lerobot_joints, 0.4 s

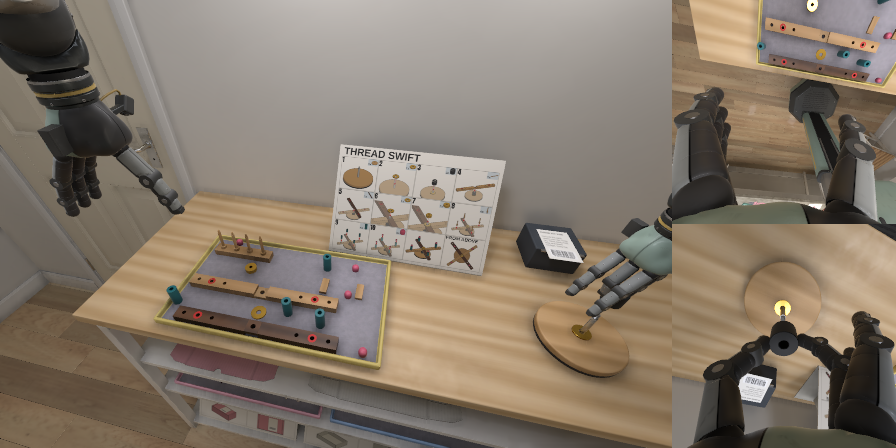R joints 125 55 -132 82 -81 21 2, 546 -477 162, 0 1 -100, -33 94 1, 27, tips 0 -23 144, 23 81 144, 0 21 146, -23 81 144. L joints -15 143 25 103 -76 49 -141, 470 364 356, 0 0 -100, 0 -100 0, 126, tips 0 76 145, 23 -74 147, 0 -74 147, -23 -74 147. Torso joints 728. Base. Camera 139 7 616, 77 9 -64, 11 -99 0
{"right_j1.pos": 125.5, "right_j2.pos": 55.4, "right_j3.pos": -132.5, "right_j4.pos": 82.1, "right_j5.pos": -80.5, "right_j6.pos": 21.2, "right_j7.pos": 1.7, "right_grip.pos": 21, "right_thumb_x.pos": 0.0, "right_thumb_y.pos": -23.5, "right_thumb_z.pos": 144.3, "right_index_x.pos": 23.0, "right_index_y.pos": 81.1, "right_index_z.pos": 144.1, "right_middle_x.pos": 0.0, "right_middle_y.pos": 21.3, "right_middle_z.pos": 145.9, "right_ring_x.pos": -23.0, "right_ring_y.pos": 81.1, "right_ring_z.pos": 144.1, "left_j1.pos": -15.0, "left_j2.pos": 143.2, "left_j3.pos": 24.9, "left_j4.pos": 102.8, "left_j5.pos": -75.6, "left_j6.pos": 49.1, "left_j7.pos": -141.1, "left_grip.pos": 100, "left_thumb_x.pos": 0.0, "left_thumb_y.pos": 75.7, "left_thumb_z.pos": 144.9, "left_index_x.pos": 23.0, "left_index_y.pos": -74.1, "left_index_z.pos": 146.5, "left_middle_x.pos": 0.0, "left_middle_y.pos": -74.1, "left_middle_z.pos": 146.5, "left_ring_x.pos": -23.0, "left_ring_y.pos": -74.1, "left_ring_z.pos": 146.5, "t1.pos": 728.5, "forward.pos": 0.0, "left.pos": 0.0, "turn_left.pos": 0.0}

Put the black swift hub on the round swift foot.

{"right_j1.pos": 123.6, "right_j2.pos": 56.0, "right_j3.pos": -132.4, "right_j4.pos": 82.3, "right_j5.pos": -78.8, "right_j6.pos": 20.1, "right_j7.pos": 2.0, "right_grip.pos": 10, "right_thumb_x.pos": 0.0, "right_thumb_y.pos": -6.5, "right_thumb_z.pos": 138.3, "right_index_x.pos": 23.0, "right_index_y.pos": 80.8, "right_index_z.pos": 144.3, "right_middle_x.pos": 0.0, "right_middle_y.pos": -3.7, "right_middle_z.pos": 135.9, "right_ring_x.pos": -23.0, "right_ring_y.pos": 80.8, "right_ring_z.pos": 144.3, "left_j1.pos": -15.1, "left_j2.pos": 143.2, "left_j3.pos": 24.9, "left_j4.pos": 102.8, "left_j5.pos": -75.6, "left_j6.pos": 49.1, "left_j7.pos": -141.1, "left_grip.pos": 100, "left_thumb_x.pos": 0.0, "left_thumb_y.pos": 75.7, "left_thumb_z.pos": 144.9, "left_index_x.pos": 23.0, "left_index_y.pos": -74.1, "left_index_z.pos": 146.5, "left_middle_x.pos": 0.0, "left_middle_y.pos": -74.1, "left_middle_z.pos": 146.5, "left_ring_x.pos": -23.0, "left_ring_y.pos": -74.1, "left_ring_z.pos": 146.5, "t1.pos": 728.5, "forward.pos": 0.0, "left.pos": 0.2, "turn_left.pos": 0.0}
